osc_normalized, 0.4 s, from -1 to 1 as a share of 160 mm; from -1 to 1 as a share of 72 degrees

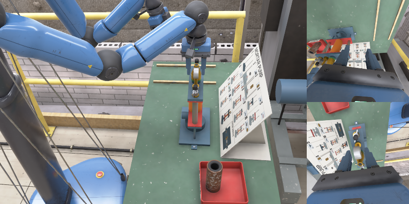R 614 7 346, 1 0 -100, -99 12 -1, 40. L 518 232 340, 29 -10 -95, 41 91 3, 50. Base. Camera 521 -893 1048, -6 73 -68, 100 1 -8

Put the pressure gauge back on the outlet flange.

[-0.060, -0.125, 0.154, 0.069, -0.105, -0.086, -0.28, 0.000, 0.000, 0.000, 0.000, 0.000, 0.000, -0.06, 0.000, 0.000, 0.000]
